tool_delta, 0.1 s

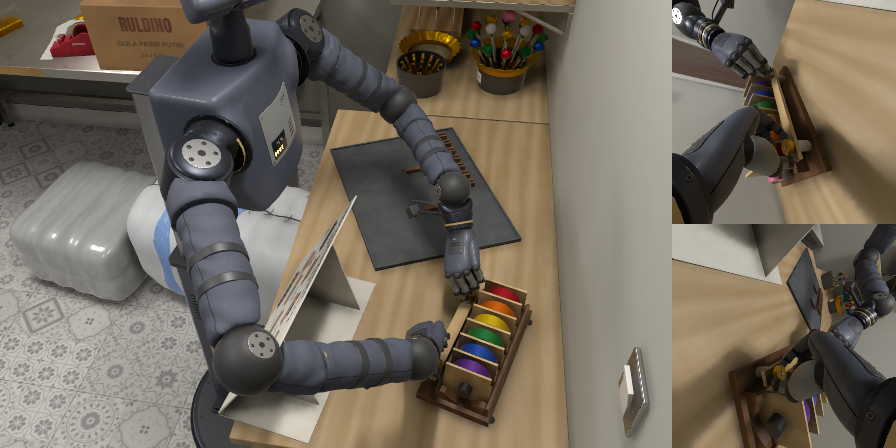R 143 1097 741, 43 90 8, -17 0 99, 9, tips 16 28 124, 15 61 125, 7 44 69, -10 41 62, -21 40 56. L 237 1097 921, 42 90 -15, 34 0 94, 14, tips 15 -29 125, 16 -71 126, 6 -44 74, -10 -40 66, -22 -39 60. Base. Camera 1170, -3 69 72, 100 4 0

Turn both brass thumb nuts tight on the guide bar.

R500500500500500499491t503531487i506469484m500500497r500500497l501500499 L500500500500500501496t500496500i500500500m499500500r499500500l500500500 B500500500
